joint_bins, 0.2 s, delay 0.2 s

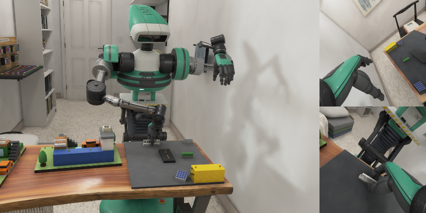R joints 71 17 -91 87 101 -93 -109, 318 7 783, 0 -1 -100, -100 -1 0, 7, tips 15 35 124, 24 57 126, 6 58 126, -10 40 63, -21 39 57. L joints -37 80 80 136 89 -90 36, 360 328 1125, 0 -1 -100, -100 1 0, 96, tips 15 12 123, 21 -106 124, 4 -106 125, -13 -107 122, -28 -104 102. Torso joints 251. Base. Camera 1654 -231 1336, -95 19 -25, 19 98 5

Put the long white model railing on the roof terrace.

133 145 137 146 134 126 143 0 127 127 129 128 128 128 128 128 128 128 128 126 128 128 127 128 128 128 128 128 128 128 255 128 128 128 128 128 128 128 128 128 128 128 128 128 128 128 128 128 128 128
